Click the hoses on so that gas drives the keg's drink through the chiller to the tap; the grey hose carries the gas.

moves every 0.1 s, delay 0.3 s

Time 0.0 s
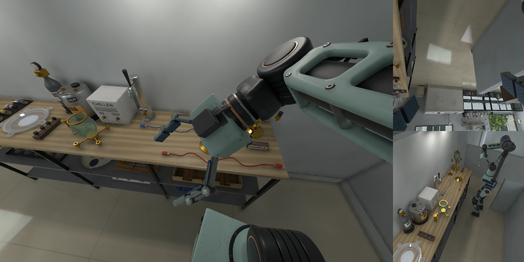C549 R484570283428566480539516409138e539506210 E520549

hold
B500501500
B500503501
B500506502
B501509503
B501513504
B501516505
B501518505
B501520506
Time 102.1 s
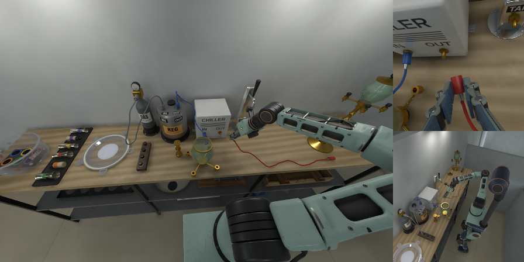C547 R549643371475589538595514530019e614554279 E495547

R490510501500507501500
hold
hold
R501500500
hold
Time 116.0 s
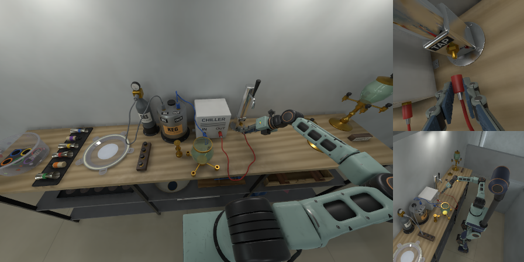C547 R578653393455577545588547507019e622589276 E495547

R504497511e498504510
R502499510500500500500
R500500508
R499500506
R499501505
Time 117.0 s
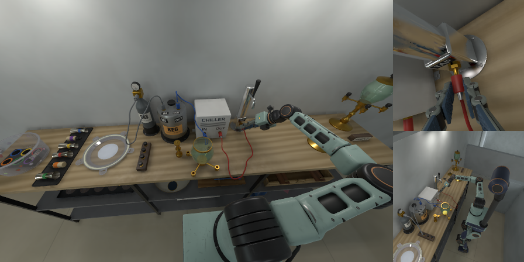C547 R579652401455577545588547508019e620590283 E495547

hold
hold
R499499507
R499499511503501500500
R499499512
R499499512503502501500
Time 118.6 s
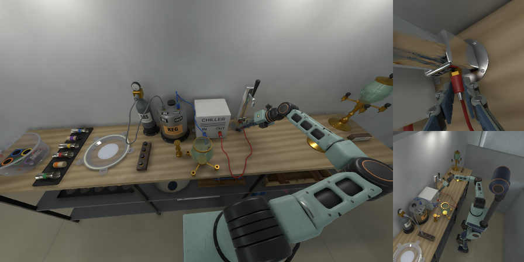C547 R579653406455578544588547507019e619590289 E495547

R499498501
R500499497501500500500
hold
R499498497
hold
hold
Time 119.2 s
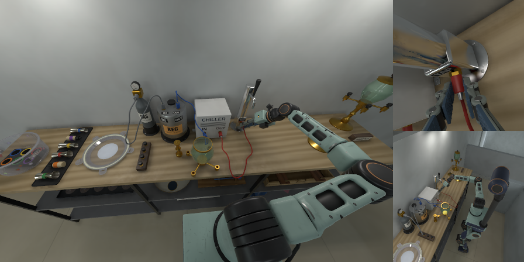C547 R579652404455577545588547507019e619590286 E495547

R500499497499499500525
hold
R500499497
R500500499
hold
hold
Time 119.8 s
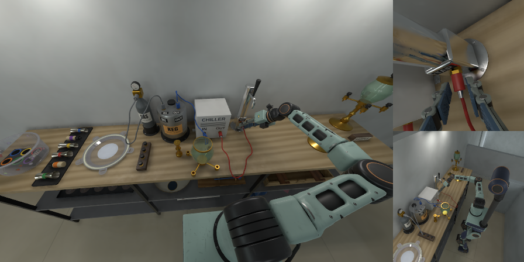C547 R579652404455577545588547508035e619589286 E495547

R503494498
R509485494501501500500
R515475487
R517468480e505488478
R515468472e505488473
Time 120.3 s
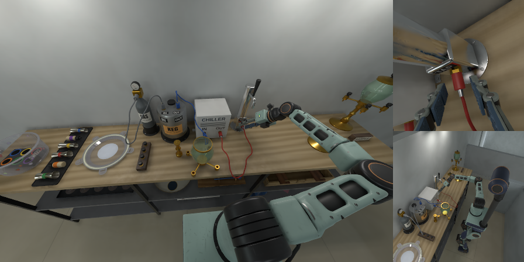C547 R581649402455577545588547507044e620588284 E495547

R509472466e505488466
R502477460500500501540e504490461
R497482458499499501540e502490460
R494486459499499501540e500492462
R493488464500500501533e498493466
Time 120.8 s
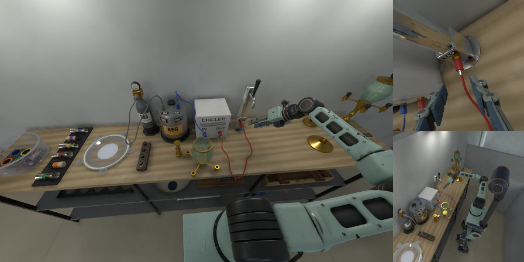C547 R587635389456577546588546507044e622583271 E495547

R495493474e498496475
R498497488499499500500e499498491
R499500498e500500500
hold
hold
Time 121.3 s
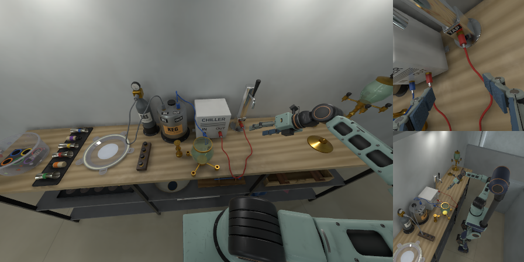C547 R584628370456577546588547507089e622578252 E495547

hold
R500500500
hold
hold
hold
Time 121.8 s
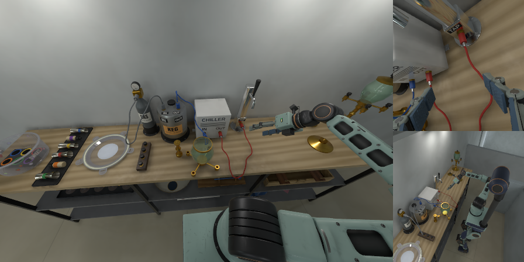C547 R584628370455577545588547508089e622578252 E495547

hold
hold
hold
hold
hold
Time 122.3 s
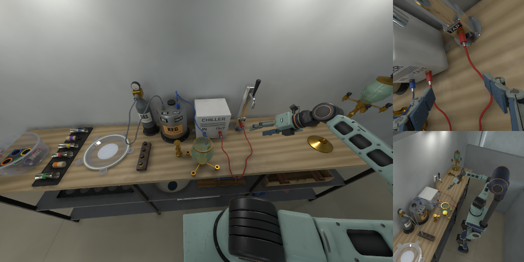C547 R584628370455577545588547508089e622578252 E495547

done
